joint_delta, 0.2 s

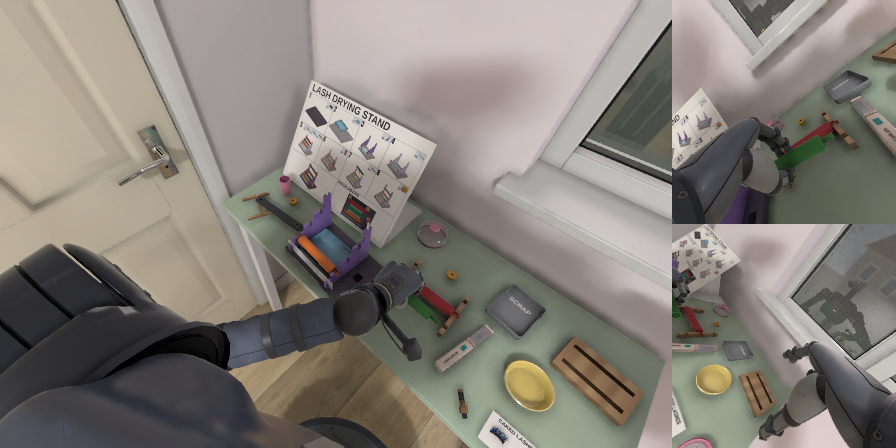R joints -51 53 36 138 58 -37 2, 378 -330 228, 32 12 -94, 88 32 34, 96, tips 15 -12 123, 24 105 125, 7 107 126, -10 40 65, -21 39 60. L joints -1 23 -40 116 -17 -53 42, 454 75 69, 31 -7 -95, -92 20 -32, 19, tips 14 -30 124, 24 -63 125, 6 -64 125, -10 -41 57, -22 -41 52. Torso joints 798. Base. Head 33 51. Camera 114 40 703, 52 34 -78, 54 -84 0

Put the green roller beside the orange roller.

R500500499499500501500500i500501500m500500500r500500500l501500500 L475588529589567469495485t502485496i499509497m500505498r499499499l500499499 B500500500 E499500
